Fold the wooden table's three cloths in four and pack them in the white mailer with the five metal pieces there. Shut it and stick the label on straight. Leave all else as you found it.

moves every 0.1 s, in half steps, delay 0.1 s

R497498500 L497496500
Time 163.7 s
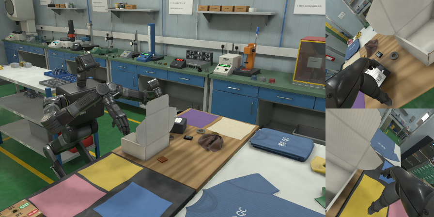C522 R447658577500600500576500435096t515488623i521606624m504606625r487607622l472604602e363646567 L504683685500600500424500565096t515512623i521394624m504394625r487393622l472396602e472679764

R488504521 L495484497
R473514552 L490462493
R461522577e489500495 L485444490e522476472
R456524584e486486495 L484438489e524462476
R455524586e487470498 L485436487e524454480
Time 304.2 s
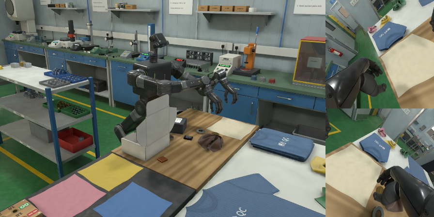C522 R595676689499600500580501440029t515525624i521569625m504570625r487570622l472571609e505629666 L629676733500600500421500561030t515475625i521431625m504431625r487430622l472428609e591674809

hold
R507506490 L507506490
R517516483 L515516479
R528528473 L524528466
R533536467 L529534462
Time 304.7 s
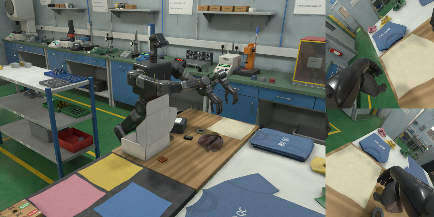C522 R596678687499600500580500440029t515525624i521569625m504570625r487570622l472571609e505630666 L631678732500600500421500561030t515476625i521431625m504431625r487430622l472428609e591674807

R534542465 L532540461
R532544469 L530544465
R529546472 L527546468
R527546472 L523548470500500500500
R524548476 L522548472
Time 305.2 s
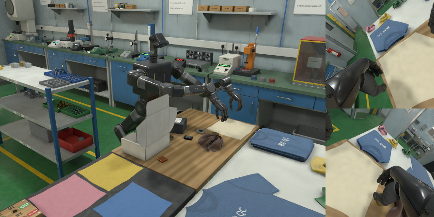C522 R605688679499600500580501440029t515525624i521569625m504570625r487570622l472571609e509636670 L638688723499600500421499561030t515476625i521431625m504431625r487430622l472428609e590675801

R523550477 L521550473
R521556480e519524528 L519554477
R518554481 L517554480
R513546485 L513546485
R507536490 L509534491
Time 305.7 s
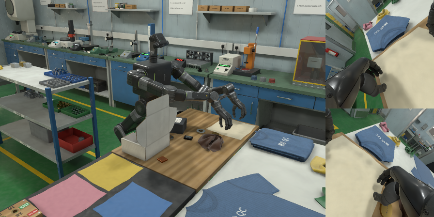C522 R611701674499600500580501440029t515525624i521569625m504570625r487570622l472571609e513642676 L644701717499600500421499561030t515476625i521431625m504431625r487430622l472428609e587676797

R502518494 L502520494
R498506499
L497498500
hold
hold
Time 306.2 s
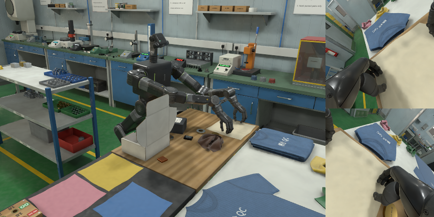C522 R612706672500600500580500440029t515525624i521569625m504570625r487570622l472571609e514645679 L645706715499600500421499561030t515476625i521431625m504431625r487430622l472428609e586677795

hold
R497498500 L498498499
R497504500 L498504499
R497510500 L497510500
R496514499 L497512500
R496510499 L497510500
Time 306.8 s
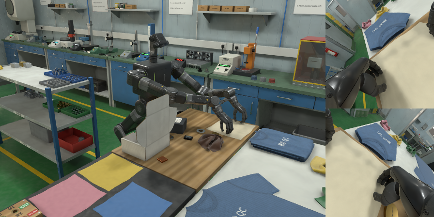C522 R612707673500600500580500440029t515525624i521569625m504570625r487570622l472571609e514645679 L645707715499600500421499561030t515476625i521431625m504431625r487430622l472428609e586677795

R496508499 L497508500
R497510498 Lm499500500
Li501500500
L498510499
R496508499 Lm500500501
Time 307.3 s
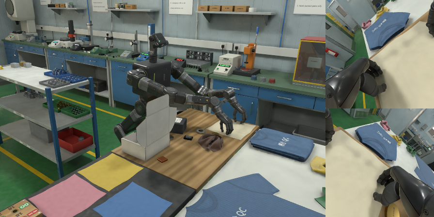C522 R612708673500600500580500440030t515524624i521569625m504570625r487570622l472571609e515646680 L645708715500600500421500561030t515475625i521431625m504431625r487430622l472428609e586678795

L497508500
Rt500500501
hold
Ri501501501 Lm500499501
hold
Lt500499500i500499501
Ri500501500 Lt500499500m500498501
Lt500499499
Rt500507500i500494500m500496501r500494500l500495500 Lt500494500i500505500m500505500r500506500l500505500
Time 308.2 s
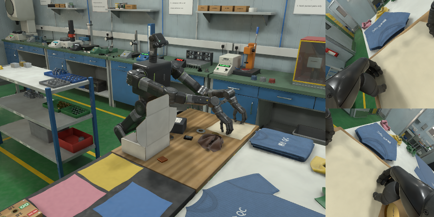C522 R612708673500600500580500440029t515525625i521569626m504570625r487570622l472571609e515646680 L645708715500600499421500561029t515476624i521431626m504431625r487430622l472428609e586678795

R496508499 Li500506500
Rm500495500r500494500l500495500 Lt500496500i500507500m500505500r500506500l500505500
Rt500507499i500493499m500494499r500494500l500495500 Lt500495500i500507500m500505500r500506500l500505500
Rt500506500i500493500m500494500r500494500l500494500 Lt500495500i500506500m500505500r500506500l500505500
R497506498t500506500m500495500r500494500l500494500 Li500507500m500505500r500506500l500505500
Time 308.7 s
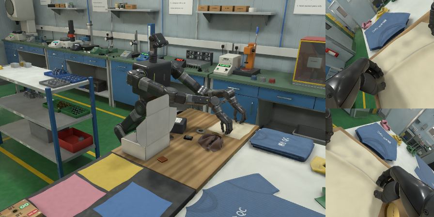C522 R612708673500600500580500440015t515532625i521561625m504563625r487561622l472564609e515646680 L645708715500600499421501561016t515470625i521439626m504438625r487438622l472435609e586678795

R497506498t500505500i500495500m500495500r500494500l500494500 Lt500495500i500507500m500505500r500506500l500505500
Rt500507500i500494500m500495500r500494500l500494500 Lt500494499i500507499m500505500r500506500l500505500
Rt500507499i500494500m500495500r500494500l501494500 Lt500493499i500502499m500505500r500506500l501505500
R496508499t500507499i500494499m500495500r500494499l501494500 L496508502t500494500m500505500r500506499l501505500
Rt500508499i500493498m500495500r500494499l500494500 Lm500505500r500506499l500505500
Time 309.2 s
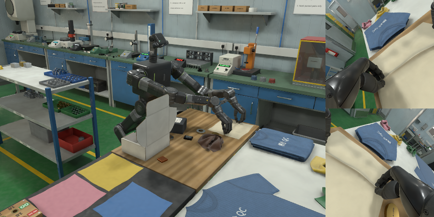C522 R612707673500600500580500440001t515538625i521553626m504555625r487552622l472555610e515646680 L645708715500600499421500561003t515464625i521446625m504446625r487447622l472442609e586678795

Rt500504499i499497499m500494500l500495500 Lt500494500m500505500r500505500l500505500
R496508499m500494500 Lt500492499m500505500l500505500
Rt500505498m500499499 L497508500t500491499l500505500
Rt501514496i499492498m501498498 Lt501488497i499505499m500502499
Rt502522492i499489496m501496497 Lt502480492i499509497m501505497
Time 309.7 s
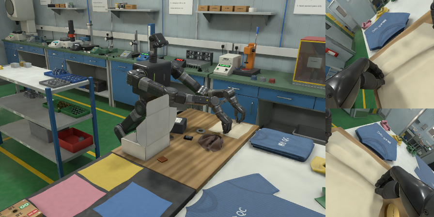C522 R612708673500600500580500440000t514538625i521552626m504551626r487547621l472549610e515646680 L645708715500600500421500561000t515462626i521444625m504450626r487453622l472450609e586678795

Rt503526490i499486495m501494497 Lt503473488i499513495m501507496
Lt502475489
hold
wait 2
R496500499502502501500 L496500502
R494492498 L496492502
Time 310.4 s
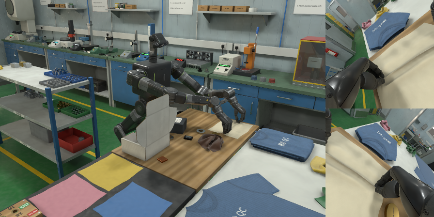C522 R612707673500600500580500440000t515541625i522551626m504551625r487547621l472549610e515646680 L645708715500600500421500561000t516459625i522446625m504450626r487453622l472451609e586678795

R493482500t503524490 L496480502503500500500
R494472501 L496468502
R494464501 L494462501
R494462501t503524490 L494462501
R496464499498500499500 L497464500498500499500
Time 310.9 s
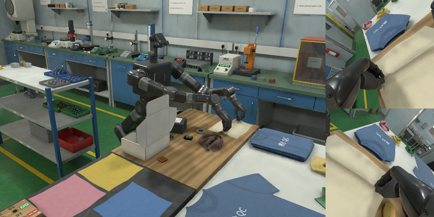C522 R612703673500600501579501439000t515541625i522551626m504551625r487547621l472549610e514644678 L645703715500600501421499561000t516459625i522446625m504450626r487453622l472451609e587676795

R497466500497500498500 L497464500498500496500
R498466499496502495500i498487494 L497466500496500495500
R497464500496500495500 L496464499496500495500
R496464499496500495500 L497464500496500495500
R494466501498500496500 L496464499496500495500
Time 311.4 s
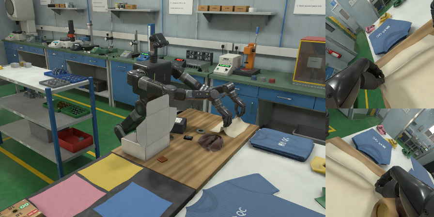C522 R612694673503600498579496439000t515542625i522553626m504551625r487547621l472549610e512639675 L645694715503600498421504561000t516459625i522446625m504450626r487453622l472451609e588675796

R496472499498500496500 L497470500498500496500
R498478499 L497478500
R497486500498500499500 L497488500
L497494500
R497498500
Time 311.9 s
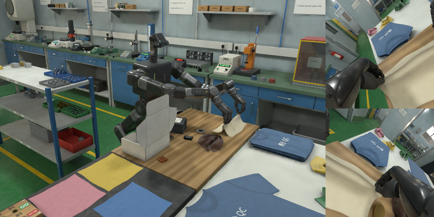C522 R612690673505600496579494439000t515543625i522553626m504551625r487547621l472549610e512638674 L645690715505600497421506561000t516459625i522446625m504450626r487453622l472451609e589674796

L497496500498500499500
hold
hold
hold
R498490499500500497500e501504496 L498490499500500497500e506506495
R500480497498500496500 L502482497
